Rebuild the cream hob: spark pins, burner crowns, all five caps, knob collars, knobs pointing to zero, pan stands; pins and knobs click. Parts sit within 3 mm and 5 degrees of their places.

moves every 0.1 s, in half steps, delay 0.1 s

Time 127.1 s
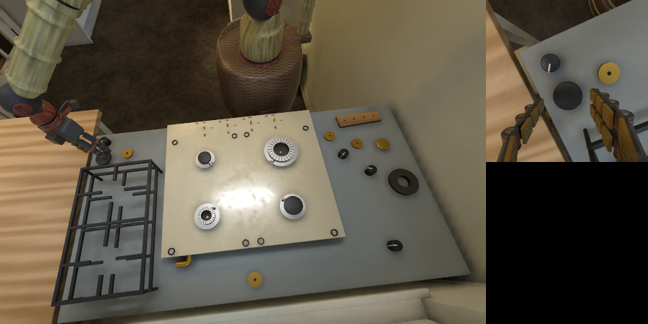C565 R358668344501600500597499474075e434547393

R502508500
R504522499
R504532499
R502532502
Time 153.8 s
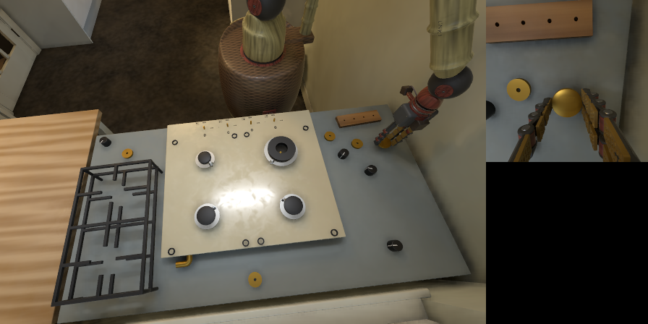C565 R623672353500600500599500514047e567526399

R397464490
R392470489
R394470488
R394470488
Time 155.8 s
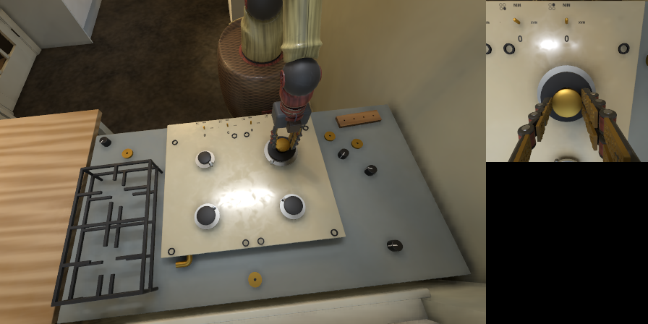C565 R527654341500600500599500514047e518506408

hold
hold
R498502500
R498510500
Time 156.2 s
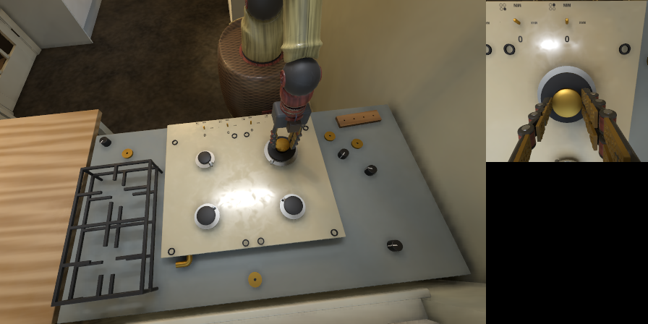C565 R527655342500600500599500514047e518506409

R498510500
R498506502
R498502502
R498502502
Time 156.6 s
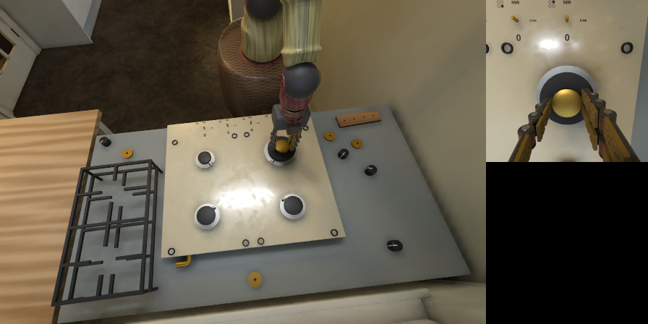C565 R527657341500600500599500514047e518507407

R498504500
R498506502
hold
hold
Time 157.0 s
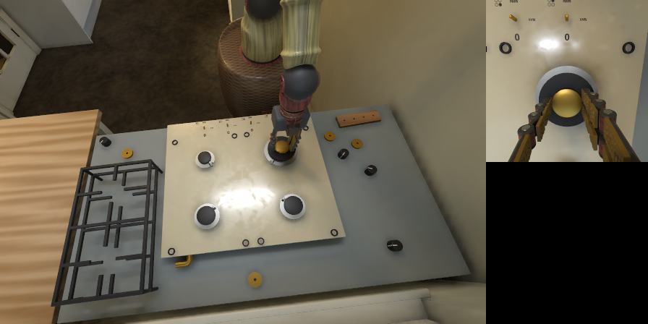C565 R527658341500600500599500514047e518508406

hold
R496496503500500498515
hold
R498498500
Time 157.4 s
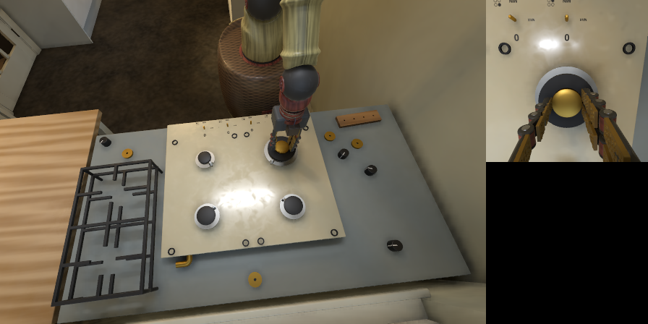C565 R527659342500600500599500514047e518508406

hold
hold
hold
hold
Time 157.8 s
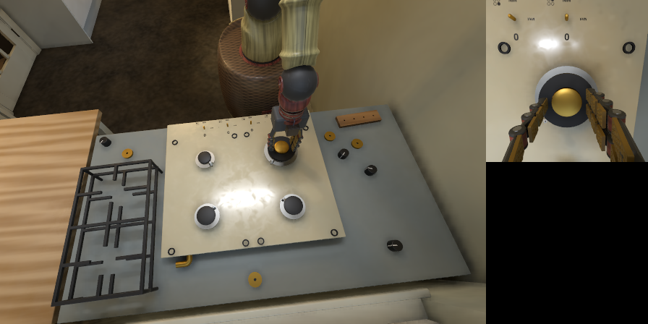C565 R527659341500600500599500514062e518508406

hold
R498478502500500500496
R505462505
R531454515498494500500
R560460530500486500500
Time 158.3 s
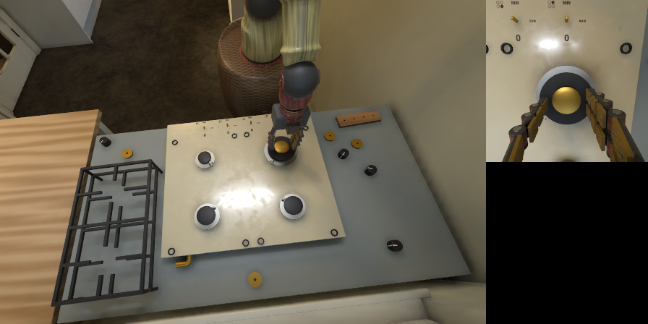C565 R528655342500600500599500514062e518506408

R587476542500478500500
R602494547502472500500
R604516549502468500500
R602530547502468498500
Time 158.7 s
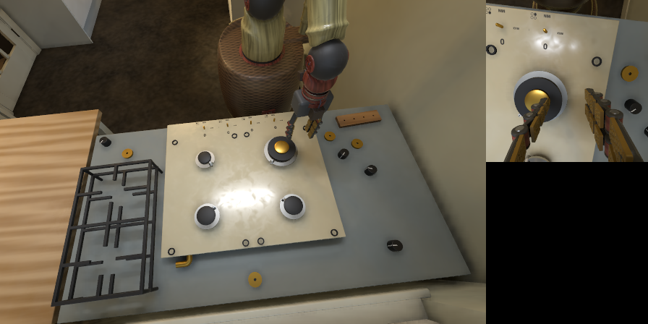C565 R544650349499600499596501527058e522504415

R598542548502468498500
R597546546501468496500
R593546544501470496500
R585546542502474498500
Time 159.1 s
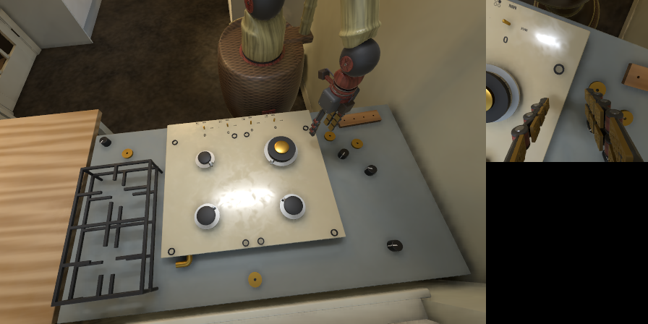C565 R564658358499600500587501549058e532507413

R560542530500482498500
R531538517499490496500
R509522506
R499508504
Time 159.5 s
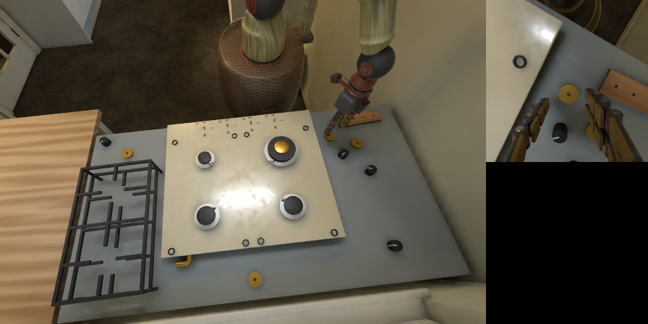C565 R578667364499600499580501560058e541511409

hold
hold
R500508500
R498522500
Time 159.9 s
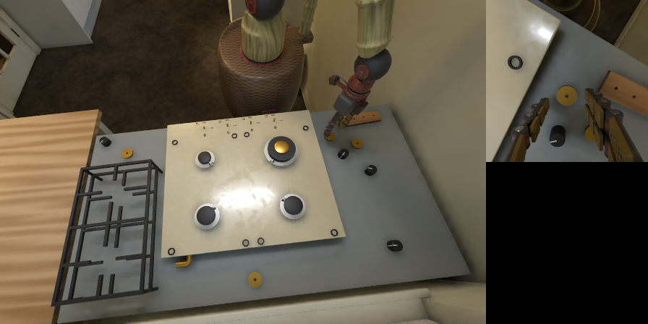C565 R578669364500600500580500560058e541512409

R496532501
R496534501
R496530501500500500500
R498522502500500500474
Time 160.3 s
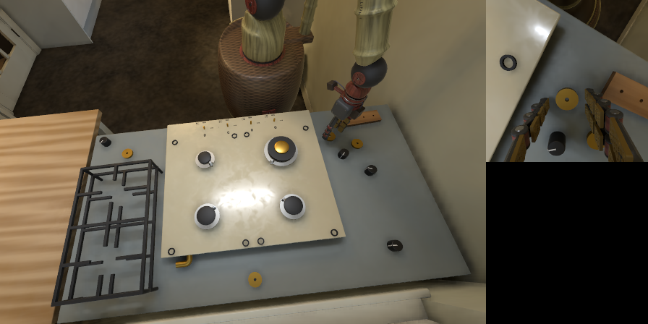C565 R578675364500600500580500560058e544516405

R498512502
R498504502
hold
hold
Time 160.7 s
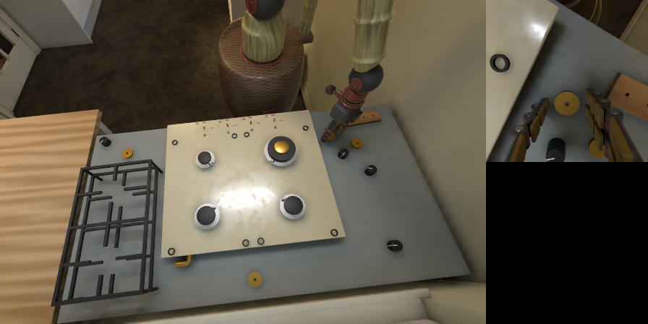C565 R578678364500600500580500560058e546518403

hold
hold
hold
hold
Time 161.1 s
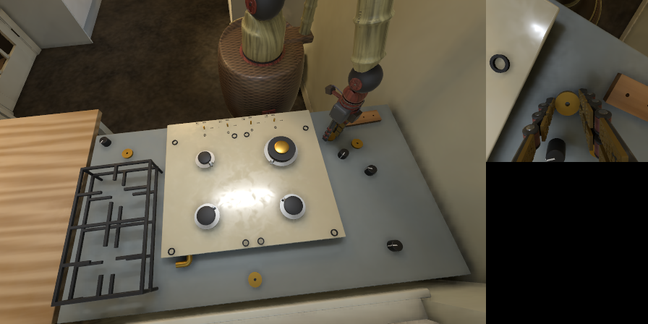C565 R578679364500600500580500560038e546518403

R498482500
R496462501500500500492
R491436504500498500500
R479422508
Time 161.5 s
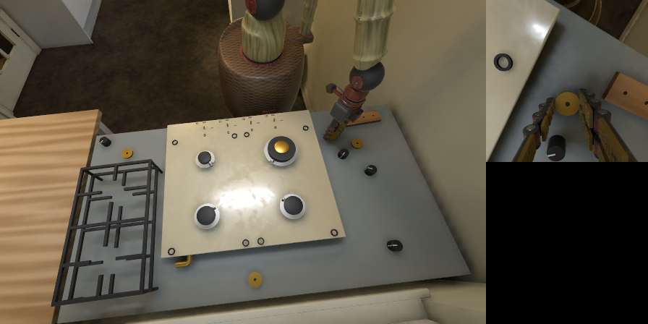C565 R578675364500600500580500560038e544516405

R451424511500496500500
R424440516500496500500
R404462521500494500500
R396476522500494502500e444482540
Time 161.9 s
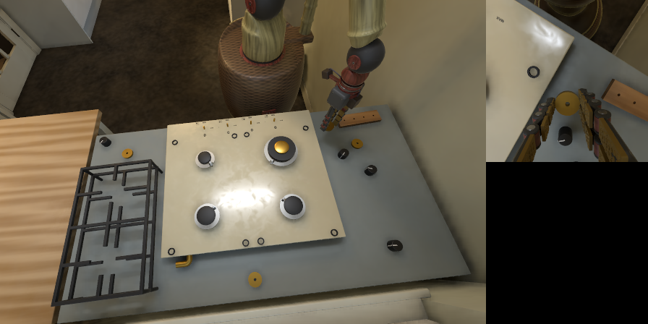C565 R569662366501600499578500562038e533507415

R394484523500494502500e450486537
R394486523501494504500e454488537
R395488525501494504500e460488538
R395490525501494504500e464490537
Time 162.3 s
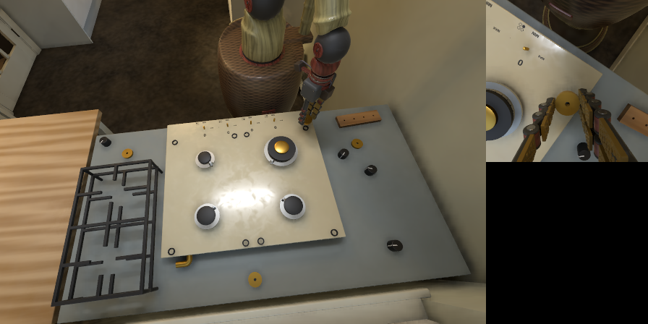C565 R548658370501600500575499566038e522503424

R399496524500496502500e471494530
R406504521500496502500e479498518
R432514516e488502500
R461518509e496506487
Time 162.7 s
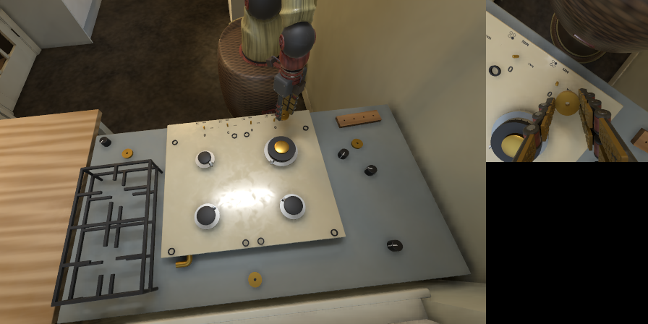C565 R529657375502600500573499568038e515502431

R482512503e500504486
Re501502494
R496498503
hold
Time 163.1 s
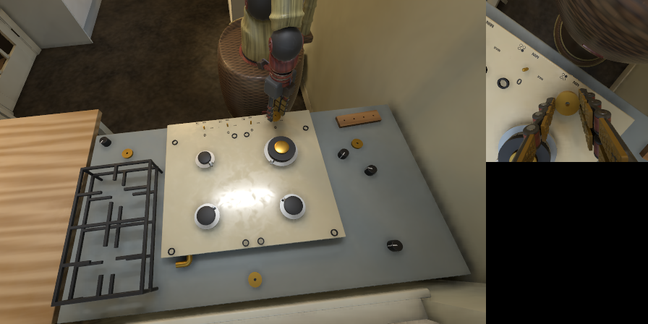C565 R523660375500600500573500569038e515503430

R498498502
hold
hold
R498500500
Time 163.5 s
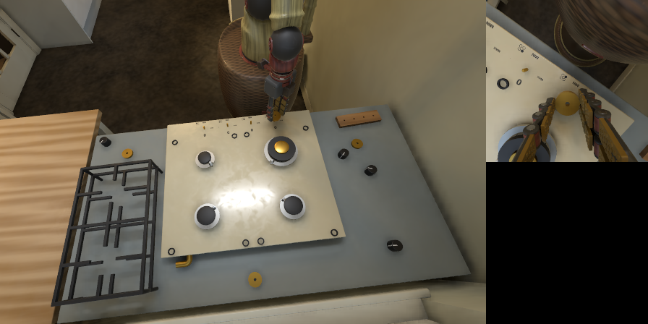C565 R523660376500600500573500569038e515503430

hold
hold
hold
R498502502
